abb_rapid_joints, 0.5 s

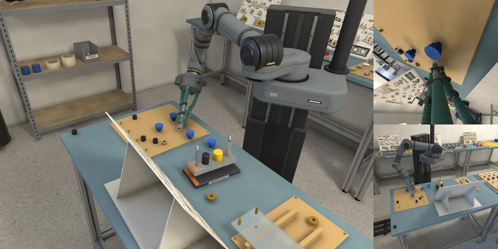R joints 32 101 73 83 11 76 -94, 120 -372 34, 70 5 -71, -71 -6 -71, 20. Torso joints 867. Base. Camera 1089 20 678, -79 -30 -54, -37 93 2
MoveAbsJ [31.9,101.0,72.6,82.8,10.8,76.1,-93.7], vmax, fine, tool0;
g_MoveTo 20.0;
Set_torso [866.9];
Set_base [0.0,0.0,0.0];

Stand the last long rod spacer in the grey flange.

MoveAbsJ [12.3,112.2,53.5,98.3,16.5,60.8,-84.8], vmax, fine, tool0;
g_MoveTo 13.9;
